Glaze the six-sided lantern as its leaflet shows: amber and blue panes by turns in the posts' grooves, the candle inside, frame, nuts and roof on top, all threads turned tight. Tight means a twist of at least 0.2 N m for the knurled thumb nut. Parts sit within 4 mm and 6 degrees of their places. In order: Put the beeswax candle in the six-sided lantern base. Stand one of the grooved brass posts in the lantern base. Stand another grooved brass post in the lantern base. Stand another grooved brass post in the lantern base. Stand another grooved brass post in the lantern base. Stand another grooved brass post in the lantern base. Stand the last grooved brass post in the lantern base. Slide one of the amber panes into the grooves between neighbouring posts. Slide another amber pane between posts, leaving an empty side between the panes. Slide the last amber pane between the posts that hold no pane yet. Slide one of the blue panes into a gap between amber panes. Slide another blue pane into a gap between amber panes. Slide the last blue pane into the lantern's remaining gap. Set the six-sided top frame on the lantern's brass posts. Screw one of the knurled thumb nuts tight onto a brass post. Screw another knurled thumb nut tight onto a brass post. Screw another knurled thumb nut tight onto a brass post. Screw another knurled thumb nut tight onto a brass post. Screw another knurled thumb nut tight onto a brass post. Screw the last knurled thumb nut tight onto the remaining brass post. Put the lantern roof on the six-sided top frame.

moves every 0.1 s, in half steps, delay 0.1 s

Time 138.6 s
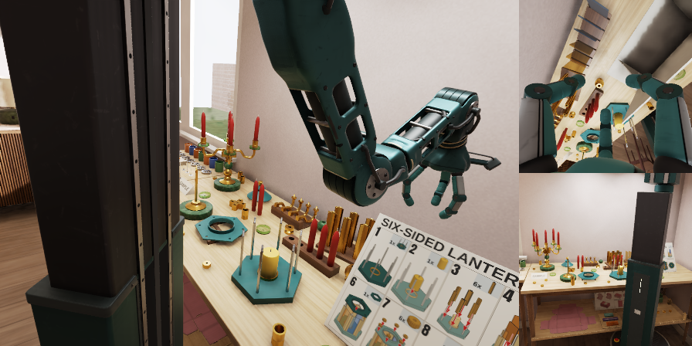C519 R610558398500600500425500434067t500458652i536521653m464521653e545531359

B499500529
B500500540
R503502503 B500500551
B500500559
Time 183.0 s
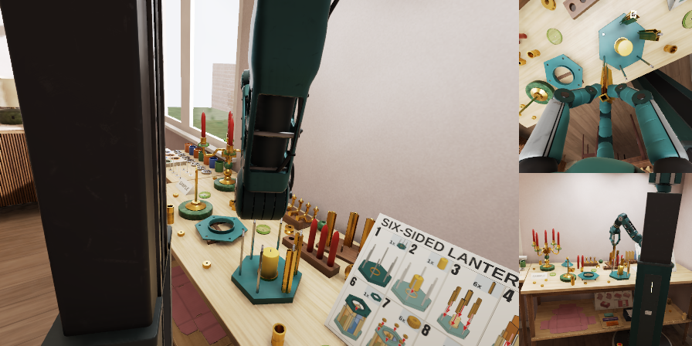C519 R508557424500600500463500407007t500487652i508505652m488507652e507544359

Ri477485482m523484483
R498502502i477485482m523484483
R498508504502500498500i477485482m523484483
R500516504502498498500i477485482m523483483
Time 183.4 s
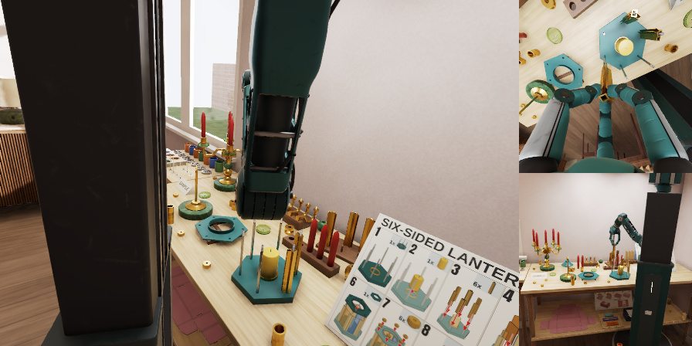C519 R508558424500600501463501407007t500487652i508505652m488507652e507544358

R502522502i477485482m523483483
R502524500i477485482m523483483
R500524500i477485482m523483483
R500526500i477485482m523483483
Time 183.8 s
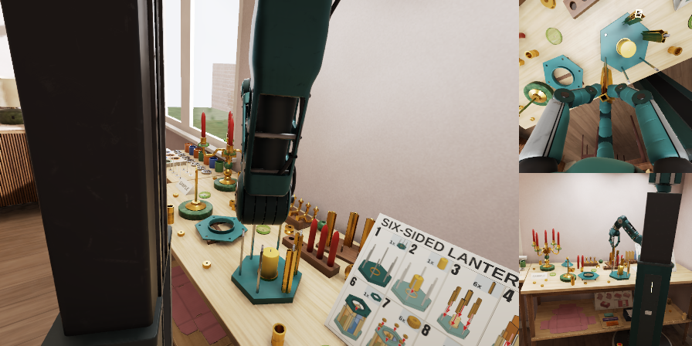C519 R508563425500600501464501407007t500487652i508505652m488507652e507545355

R500528500i477485482m523483483
R500536500i477485482m523483483
R500552500i477485482m523483483
R500568500i477485482m523483483
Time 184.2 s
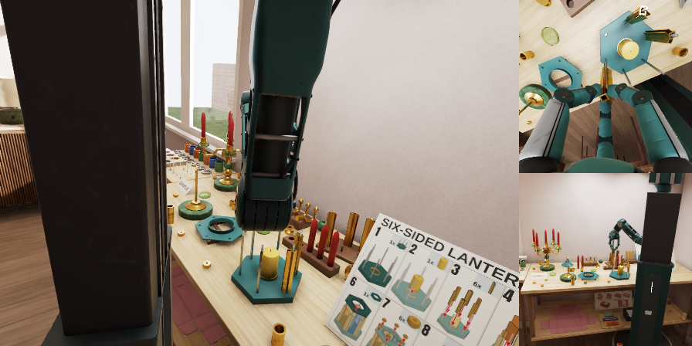C519 R508572425500600501464501407007t500487652i508505652m488507652e508545350

R500576498i477485482m523483483
R500578498i477485482m523483483
R500576500i477485482m523483483
R500570500i477485482m523483483
